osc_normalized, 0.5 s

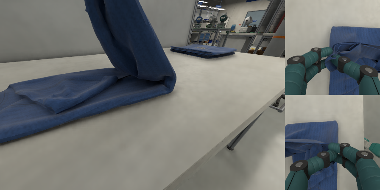R 374 20 1032, 17 -27 -95, -87 -50 -1, 0, tips 0 0 140, 12 1 143, -12 6 145. L 556 123 1028, 15 -27 -95, -87 -50 0, 0, tips 0 4 141, 12 -8 144, -12 -9 144. Base. Head 0 32. Camera 185 0 931, 85 0 -53, 0 -100 0

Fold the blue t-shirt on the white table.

[0.000, 0.000, 0.000, 0.000, 0.000, 0.000, 1.00, 0.000, 0.000, 0.000, 0.000, 0.000, 0.000, 0.000, 0.000, 0.000, 0.000, 0.000, 0.000, 0.000, 0.000, 0.000, 1.00, 0.000, 0.000, 0.000, 0.000, 0.000, 0.000, 0.000, 0.000, 0.000, -0.246, 0.445, 0.000, 0.000, 0.000]
